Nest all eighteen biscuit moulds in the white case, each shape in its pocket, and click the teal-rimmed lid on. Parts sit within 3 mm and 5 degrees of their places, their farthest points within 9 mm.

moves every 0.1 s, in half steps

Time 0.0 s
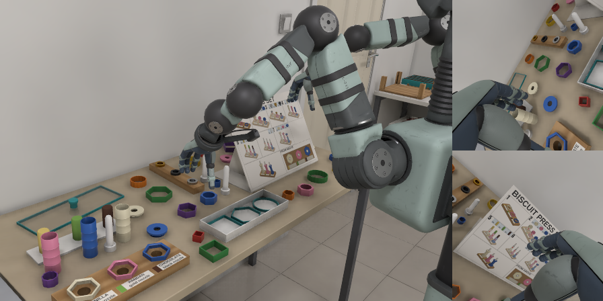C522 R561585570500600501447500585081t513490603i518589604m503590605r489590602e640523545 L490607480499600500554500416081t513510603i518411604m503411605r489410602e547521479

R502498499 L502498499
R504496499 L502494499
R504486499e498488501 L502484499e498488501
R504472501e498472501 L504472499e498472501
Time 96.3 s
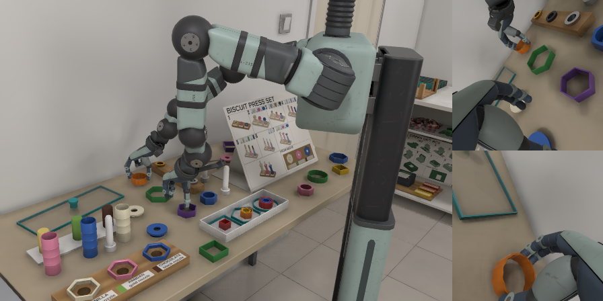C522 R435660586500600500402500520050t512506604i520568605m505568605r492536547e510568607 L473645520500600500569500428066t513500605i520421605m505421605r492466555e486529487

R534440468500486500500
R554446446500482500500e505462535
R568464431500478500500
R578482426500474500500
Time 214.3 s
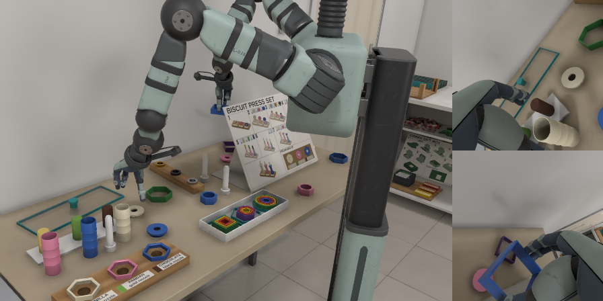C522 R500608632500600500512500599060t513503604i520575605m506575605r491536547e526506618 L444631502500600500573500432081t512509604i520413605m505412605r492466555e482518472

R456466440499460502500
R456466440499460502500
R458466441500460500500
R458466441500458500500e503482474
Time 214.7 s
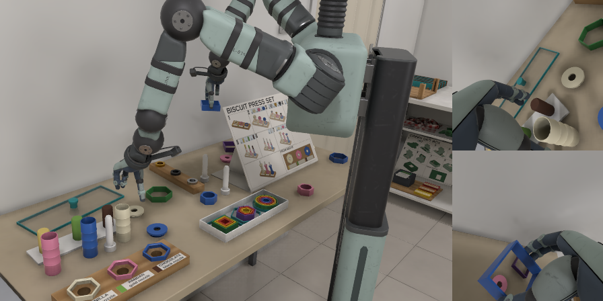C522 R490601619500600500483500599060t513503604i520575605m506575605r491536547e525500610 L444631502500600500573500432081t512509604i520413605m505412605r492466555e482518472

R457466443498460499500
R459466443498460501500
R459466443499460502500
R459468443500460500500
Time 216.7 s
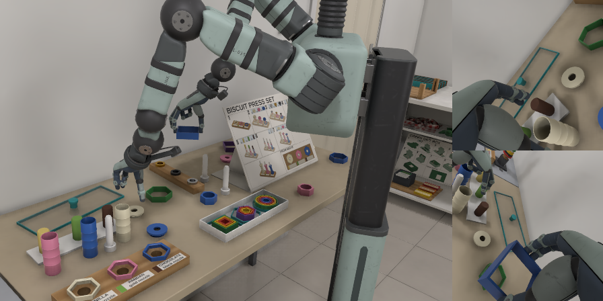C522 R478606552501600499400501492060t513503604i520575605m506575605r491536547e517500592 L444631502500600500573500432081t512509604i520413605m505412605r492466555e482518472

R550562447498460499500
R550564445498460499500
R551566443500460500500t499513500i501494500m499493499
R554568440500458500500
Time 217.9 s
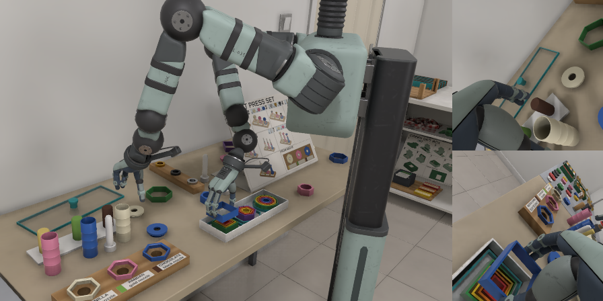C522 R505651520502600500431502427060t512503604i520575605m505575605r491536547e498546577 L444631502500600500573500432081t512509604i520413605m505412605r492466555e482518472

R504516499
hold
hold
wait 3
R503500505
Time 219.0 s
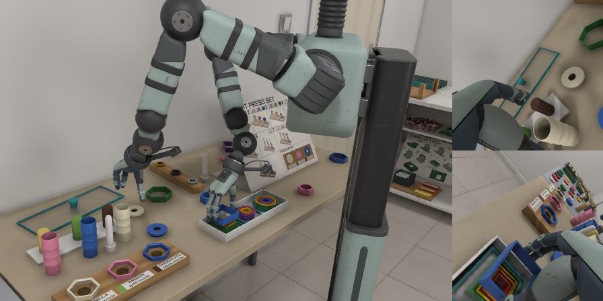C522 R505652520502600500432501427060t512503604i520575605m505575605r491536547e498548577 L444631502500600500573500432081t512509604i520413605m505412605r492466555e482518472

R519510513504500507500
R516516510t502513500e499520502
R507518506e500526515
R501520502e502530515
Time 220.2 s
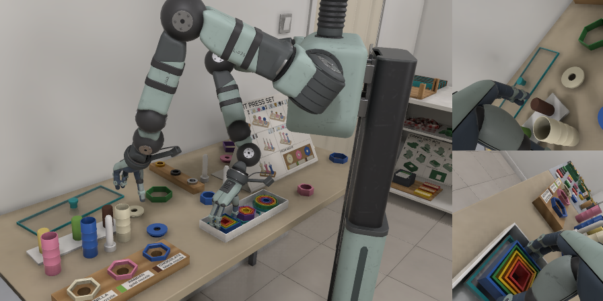C522 R508661522499600502432501427060t514502604i520575605m505574605r491536547e499558579 L444631502500600500573500432081t512509604i520413605m505412605r492466555e482518472

hold
R501502502t500507500i500497500m500497500
Rt501500500i500501500m500499500
R502502501t501500500m500501500
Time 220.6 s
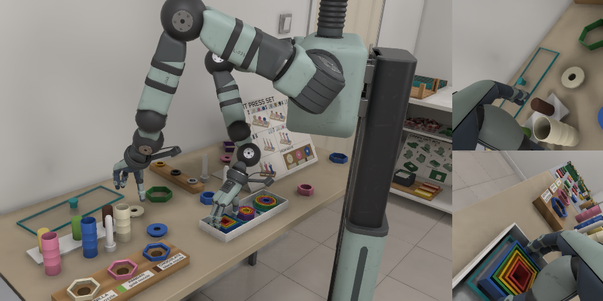C522 R508661522499600502432500427061t513501604i520575605m505575605r491536547e499558579 L444631502500600500573500432081t512509604i520413605m505412605r492466555e482518472

R502502501t501499500i500501500
Ri500501500m500502500
Rt500499500i500502500
R503502503t500496500i500505500m500507500
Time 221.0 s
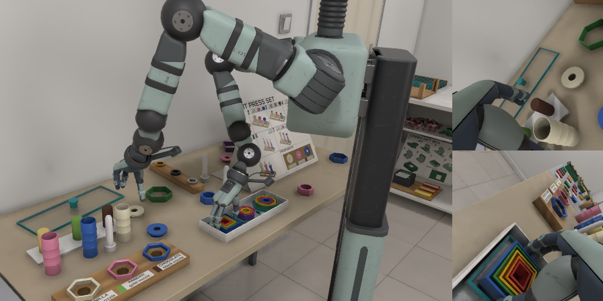C522 R508661522499600501432500427064t514500604i520577605m505575605r491536547e499559579 L444631502500600500573500432081t512509604i520413605m505412605r492466555e482518472

R503500503t499496500m500508500r500499504
R503492503t499498500m501508500r500498505
R502480501t499501500m501507500r500498506
R502464501r500499505
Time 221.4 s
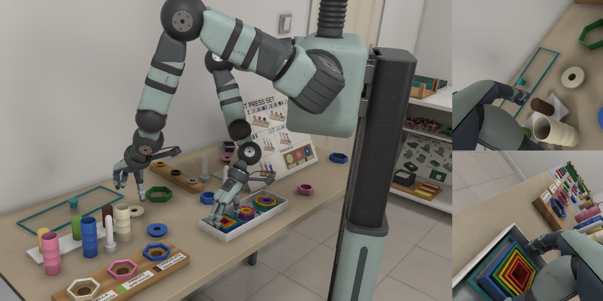C522 R508660523499600502432501427073t513497604i520581605m505583605r491534551e499557579 L444631502500600500573500432081t512509604i520413605m505412605r492466555e482518472

R501458502m500499500
R501470502m500497500r500500502
hold
Rm500498500
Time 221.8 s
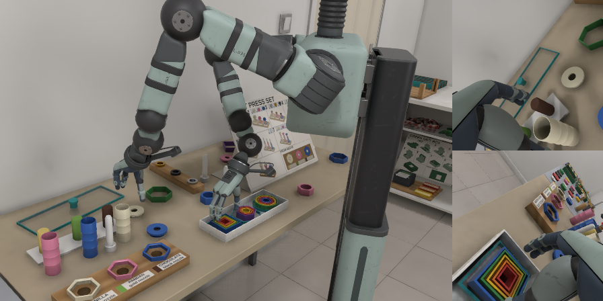C522 R508654523499600502432501427071t513498604i520581605m505582605r491534555e498552580 L444631502500600500573500432081t512509604i520413605m505412605r492466555e482518472

hold
R502494501t500499500i500501500m499500500
R501470502500506500500t500495500i500504500m500504500
R496442507500510500500t500493499i500507499m500507500
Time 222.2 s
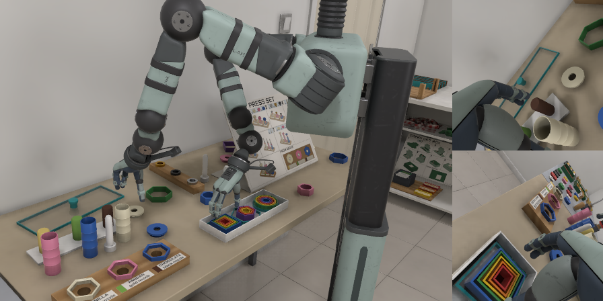C522 R508650523499600502430501428077t513495604i520584605m505584605r491534555e498550581 L444631502500600500573500432081t512509604i520413605m505412605r492466555e482518472

R484418521500516500500t500494499e503432526
R474406536500520500500i500503500e510414534
R461408552500526500500e517406544
R450418563500528500500e525412552
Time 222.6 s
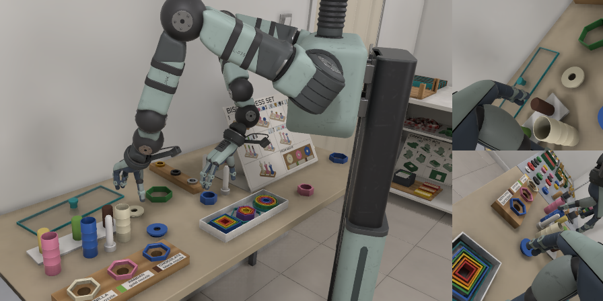C522 R501631531499600501420500440081t512490603i520589605m505588605r491534555e500534587 L444631502500600500573500432081t512509604i520413605m505412605r492466555e482518472

R441430571500530500500e532424565
R436440576500532500500e537438570
R432450581500534500500
R430456583500534500500
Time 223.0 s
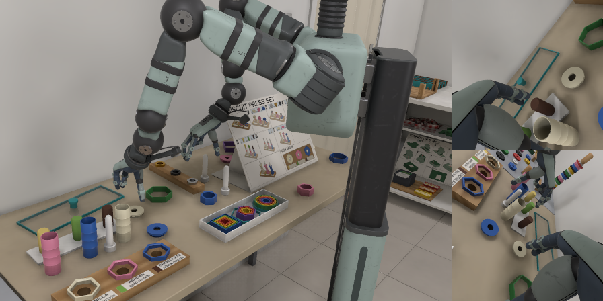C522 R487620547500600501408500461081t512490603i520588605m505588605r491534555e507520601 L444631502500600500573500432081t512509604i520413605m505412605r492466555e482518472

R431460585502536501500
R433462587500538500500
R439468593500540500500
R449472598500540500500
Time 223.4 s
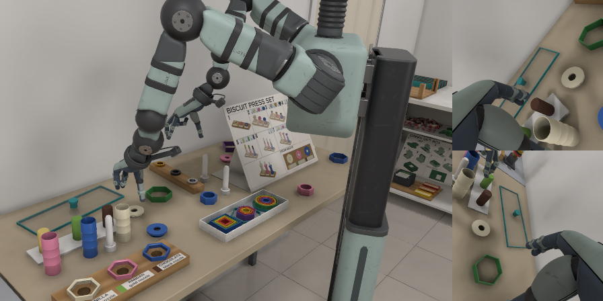C522 R473612566501600501401501488081t512490603i520588605m505588605r491534555e515513611 L444631502500600500573500432081t512509604i520413605m505412605r492466555e482518472

R464478604500540500500e531496546
R477484608500540500500e533500548
R495494611502540501500e534504544
R508500608502540501500
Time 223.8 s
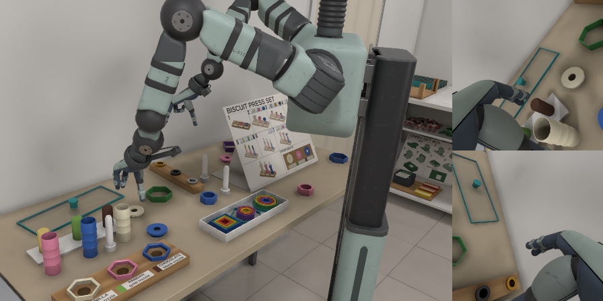C522 R469610589501600501401501517081t512490603i520588605m505588605r491534555e523512621 L444631502500600500573500432081t512509604i520413605m505412605r492466555e482518472

R523506606500540500500
R534512603499540502500
R546520599502540501500
R550520597502540501500
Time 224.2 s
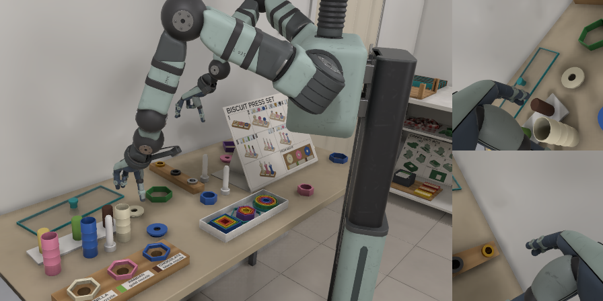C522 R476613611501600501411501545081t512490603i520588605m505588605r491534555e531514630 L444631502500600500573500432081t512509604i520413605m505412605r492466555e482518472

R553522595500540500500e538520542
R555524594500540500500e542528544
R557524596500540500500e543526539
R558524599502540501500e546524535
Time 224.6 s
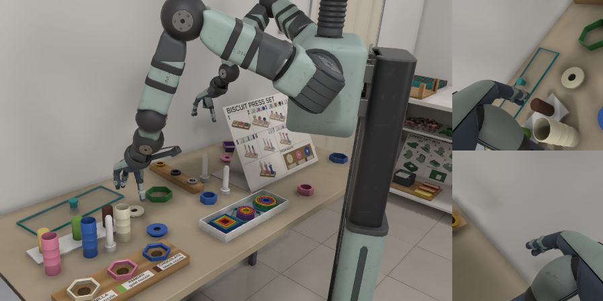C522 R488618631501600500427501569081t512490603i520588605m505588605r491534555e540519639 L444631502500600500573500432081t512509604i520413605m505412605r492466555e482518472

R558522599502540501500e551524534
R558522599500538500500e555528534
R556524598500536500500e558532532
R556528598502536501500
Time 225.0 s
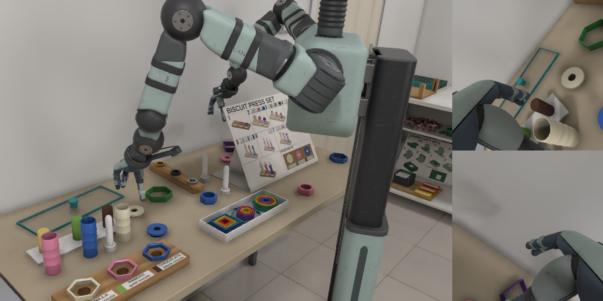C522 R500624652501600499449501586081t512490603i520588605m505588605r491534555e553525647 L444631502500600500573500432081t512509604i520413605m505412605r492466555e482518472

R555536596502534501500
R552546591500532500500
R548558583500528500500
R544570574502526501500
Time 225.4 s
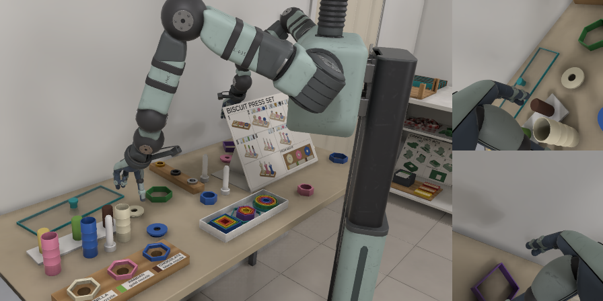C522 R510635670501600499469501595081t512490603i520588605m505588605r491534555e561532651 L444631502500600500573500432081t512509604i520413605m505412605r492466555e481518472

R535582555502524501500
R523586537501520502500
R512572518499514502500
R505550505500508500500
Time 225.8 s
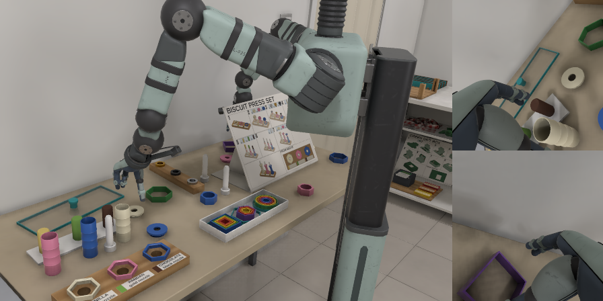C522 R514652678500600500482501598081t512490603i520588605m505588605r491534555e553542650 L444631502500600500573500432081t512509604i520413605m505412605r492466555e482518472

R502526499500504500500
hold
hold
hold
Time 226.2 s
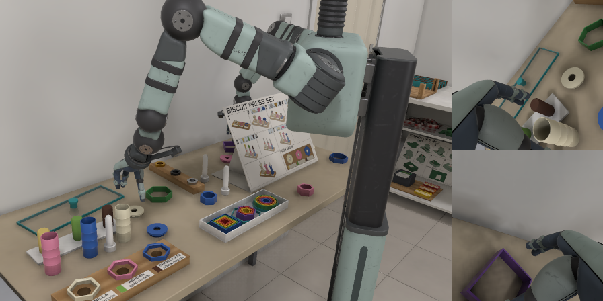C522 R515654678500600500483500599081t512490603i520588605m505588605r491534555e550544650 L444631502500600500573500432081t512509604i520413605m505412605r492466555e482518472

hold
hold
R501496496
R502496494
hold
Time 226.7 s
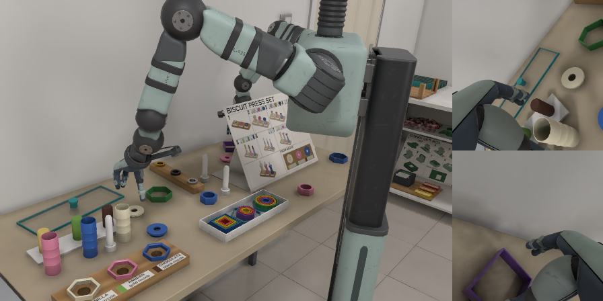C522 R514654678500600500483500599081t512490603i520588605m505588605r491534555e550544650 L444631502500600500573500432081t512509604i520413605m505412605r492466555e482518472

hold
hold
R507512496
R514526493502500501500
R512532495
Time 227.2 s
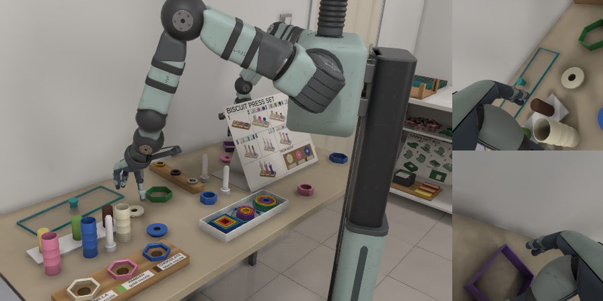C522 R516657677500600500483500599081t512490603i520588605m505588605r491534555e549546650 L444631502500600500573500432081t512509604i520413605m505412605r492466555e482518472

R505530495
R501524496
R501516496
R501506498
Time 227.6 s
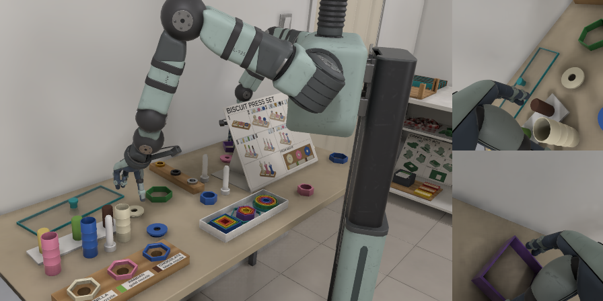C522 R516662677500600500483500599081t512490603i520588605m505588605r491534555e546549648 L444631502500600500573500432081t512509604i520413605m505412605r492466555e482518472

hold
hold
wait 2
Rt500508501i500497501m500496500
Rt500509501i500495501m500495500
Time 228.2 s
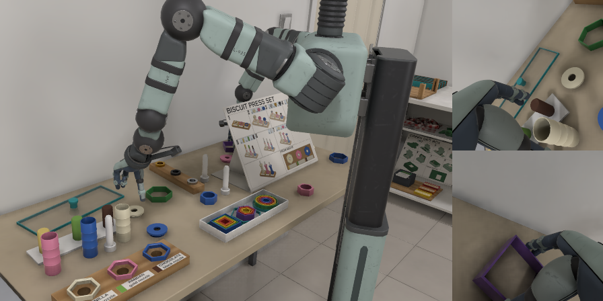C522 R516662677500600500483500599080t513494604i520587605m505586605r491534555e546550648 L444631502500600500573500432081t512509604i520413605m505412605r492466555e482518472

Rt500508501m500495500
Rt500506500i500497500m500495500
Rt500501500i500502499m500495500
Rt500502500i499500500m500499500
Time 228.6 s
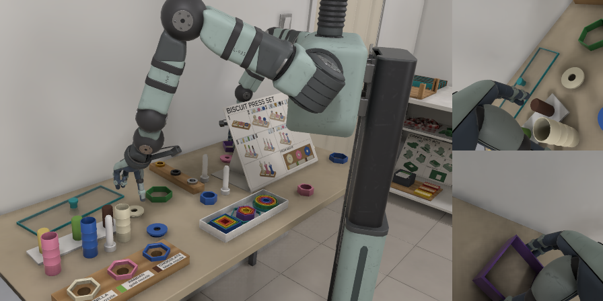C522 R516662677500600500483500599073t513498604i520584605m505582605r491534555e546550648 L444631502500600500573500432081t512509604i520413605m505412605r492466555e482518472

Rt500507501i500498501m500497500
Rt500513501i500495501m500496500r500500498
Rt500513501i500494501m500494500
Ri500494501m500493501r500500498
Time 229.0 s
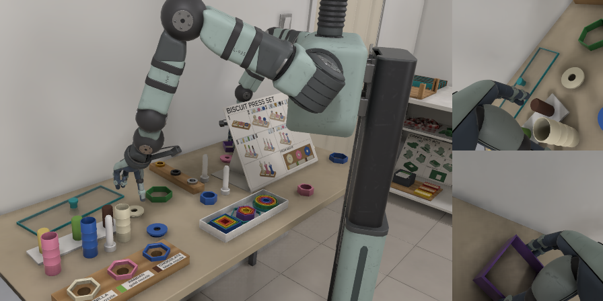C522 R516662677500600500483500599070t513500605i520583606m505583605r491534553e546550648 L444631502500600500573500432081t512509604i520413605m505412605r492466555e482518472

Rr500500498
Rr500500498
Rt500512501m500493500r500500498
R501494498
R501486498i499495501r500500498
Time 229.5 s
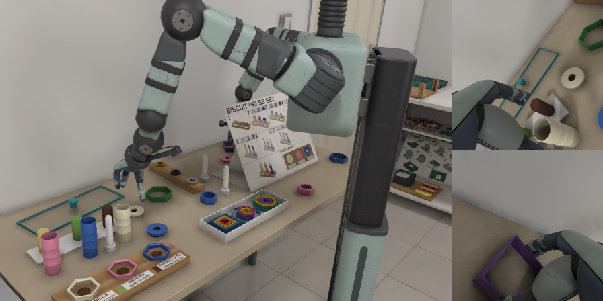C522 R516662677500600500483500599070t513500605i520583606m505582606r491534551e546549648 L444631502500600500573500432081t512509604i520413605m505412605r492466555e482518472

R496472491500498500500e515486506
R485458479499490502500
R473442464500480500500r500501498
R463426453500470500500
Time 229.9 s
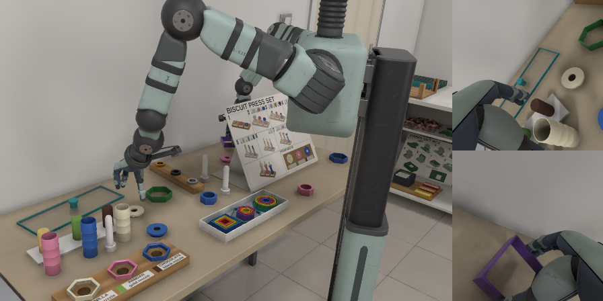C522 R513654673500600500476500597070t513500605i520583606m505582605r491534549e550544650 L444630502500600500573500432081t512509604i520413605m505412605r492466555e482518472

R458420449502464501500
R460422450502462501500
R465428453500462500500t501513500r500501499
R466432456500462500500
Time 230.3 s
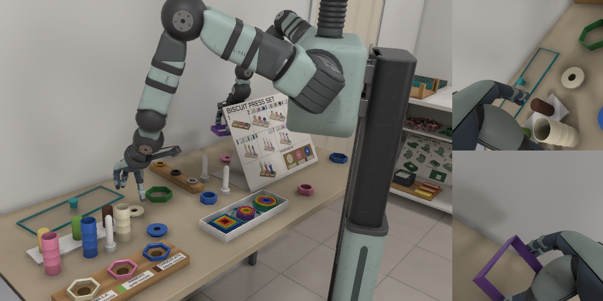C522 R504639663500600500451500587070t513500605i520583606m505582605r491535548e557534650 L444631502500600500573500432081t512509604i520413605m505412605r492466555e482518472

R468436458500462500500
R467438460500460500500e526470497
R469440461500460500500e526474497
R471440461500462500500e520474495
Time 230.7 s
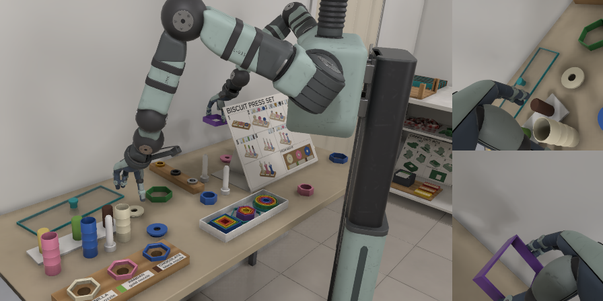C522 R497626654500600500428500570070t513500604i520583606m505582605r491536547e563527650 L444631502500600500573500432081t512509604i520413605m505412605r492466555e482518472

R471440461500462500500
R469440461500460500500
R470440459500460500500
R470440459500462500500
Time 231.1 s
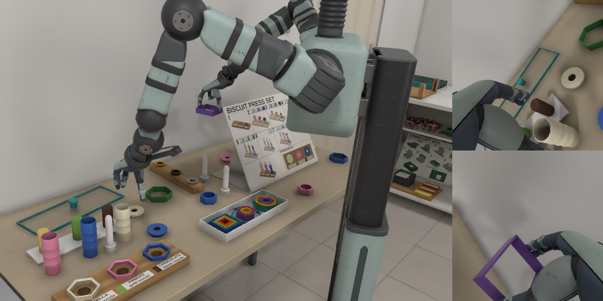C522 R490614646500600500412500547070t513500604i520583606m505582605r491536547e566521648 L444631502500600500573500432081t512509604i520413605m505412605r492466555e482518472

R468438458500462500500
R468436458500460500500
R466432456500460500500t499512501
R464430451500462500500
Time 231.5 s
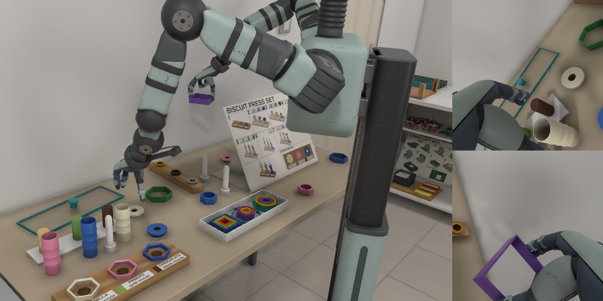C522 R484603639500600500403500523070t513500604i520583606m505582605r491536547e565514644 L444631502500600500573500432081t512509604i520413605m505412605r492466555e482518472

R460428448500464500500e479468480
R457428445500466500500
R460442450500472500500
R470464459500480500500
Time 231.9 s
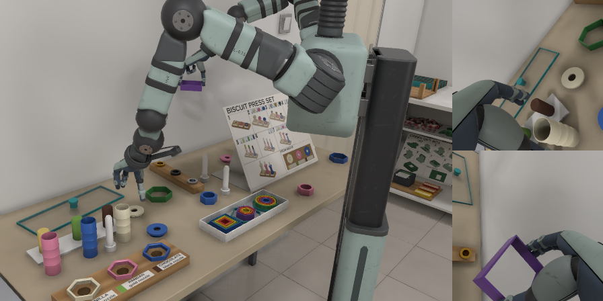C522 R474587628500600500400500495070t512500605i520583606m505582605r491536547e561507640 L444631502500600500573500432081t512509604i520413605m505412605r492466555e482518472

R481482472499488502500
hold
R501498496
hold
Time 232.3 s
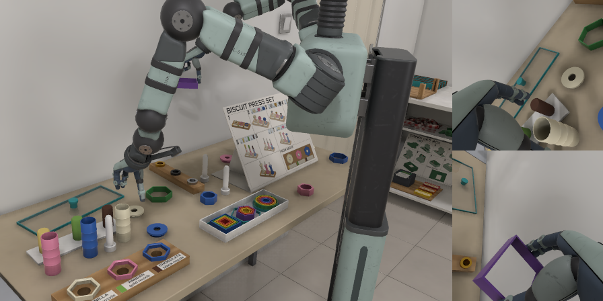C522 R471585624500600500400500490070t512500605i520583606m505582605r491536547e558505638 L444631502500600500573500432081t512509604i520413605m505412605r492466555e482518472

R502498499500500500500
hold
hold
hold
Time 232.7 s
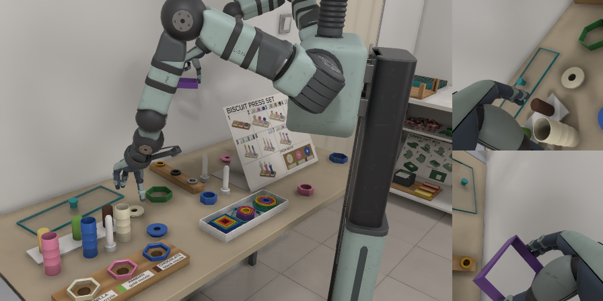C522 R471585624500600500400500490070t512500605i520583606m505582605r491536547e558505638 L444631502500600500573500432081t512509604i520413605m505412605r492466555e482518472

hold
R504500501
Rt501513501i500495501
hold
hold
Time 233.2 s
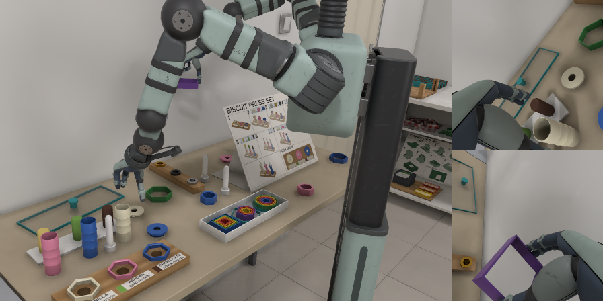C522 R471585624500600500400500490070t513500605i520583606m505582605r491536547e558506638 L444631502500600500573500432081t512509604i520413605m505412605r492466555e482518472

B500501497
B500505490
B499510479
B499516467
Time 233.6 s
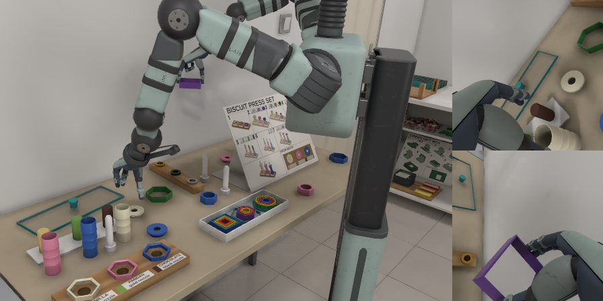C522 R475585626500600499400500494070t513500605i520583606m505582605r491536547e561506637 L443631505500600500571500429081t512509604i520413605m505412605r492466555e480518473

B498521455
B498526446
B498530438
B499534431
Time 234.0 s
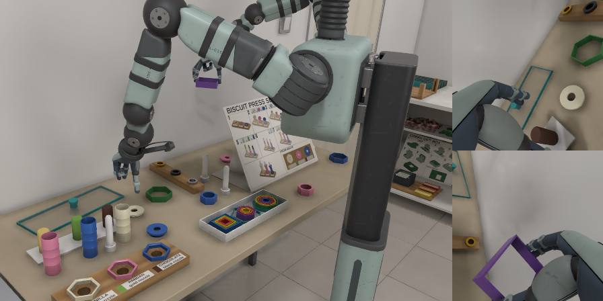C522 R491585630500600500401500511070t513500605i520583606m505582605r491536547e577506628 L440630516500600500558500419081t512509604i520413605m505412605r492466555e472518478

B499536425
B499538421
B499538419
B499539419
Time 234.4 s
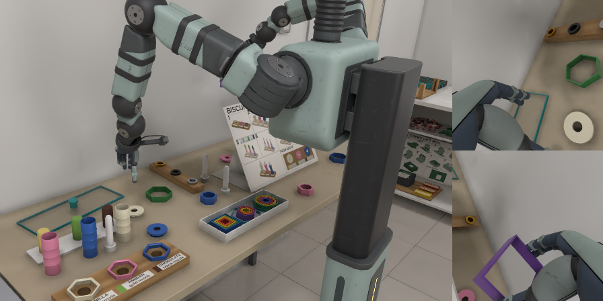C522 R514585632500600500406500533070t513500605i520583606m505582605r491536547e597506610 L438631533500600500538500407081t512509604i520413605m505412605r492466555e460518488

B499538421
B499536424
B499534428
B498531435
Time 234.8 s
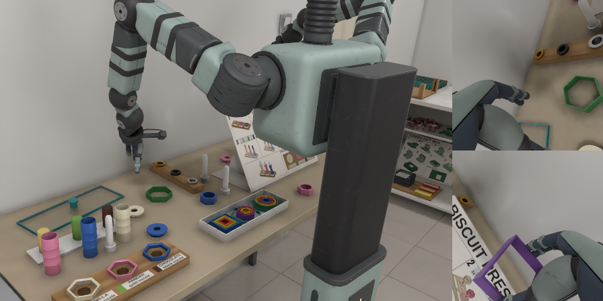C522 R536585628500600500415500553070t513500605i520583606m505582605r491536547e612506589 L440631548500600500516500401081t512509604i520413605m505412605r492466555e452518500

B498527443
B499523452
B499518462
B499513473
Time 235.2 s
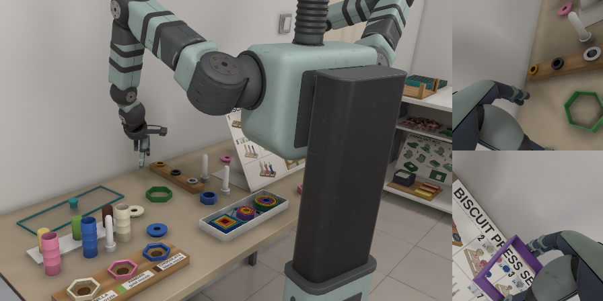C522 R549585624500600500423500564070t513500605i520583606m505582605r491536547e620506573 L443631557500600500503500400081t512509604i520413605m505412605r492466555e448518509

B499507485
hold
hold
hold
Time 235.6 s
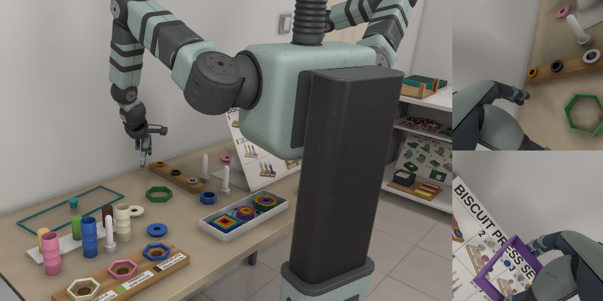C522 R550585623500600500424500565070t513500605i520583606m505582605r491536547e621506570 L444631558500600500502500400081t512509604i520413605m505412605r492466555e447518510

hold
hold
hold
R490512475500494500500
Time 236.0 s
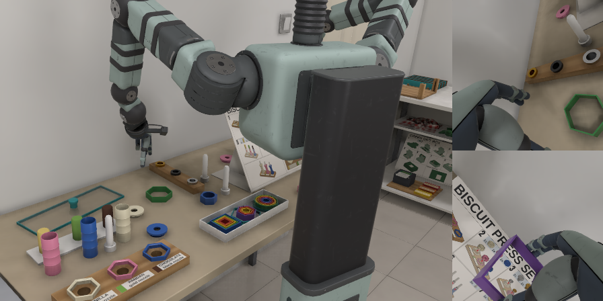C522 R550585623500600500424500565070t513500605i520583606m505582605r491536547e621506570 L443631558500600500502500400081t512509604i520413605m505412605r492466555e447518510

R480528451500488500500
R471544430500480500500
R466552418500474500500
R462556411500468500500
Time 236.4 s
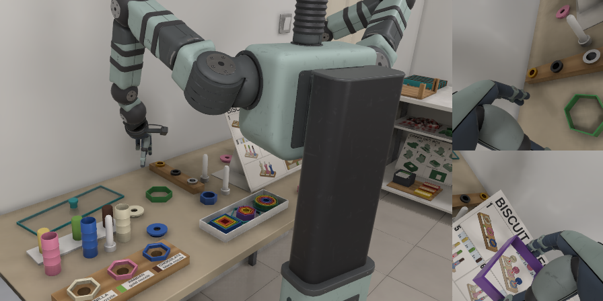C522 R544595608500600500415500552070t513500605i520583606m505582605r491536547e620507572 L444631558500600500502500400081t512509604i520413605m505412605r492466555e447518510

R461556408500466500500
R462556411500464500500
R463554415499462502500
R464550418499460502500
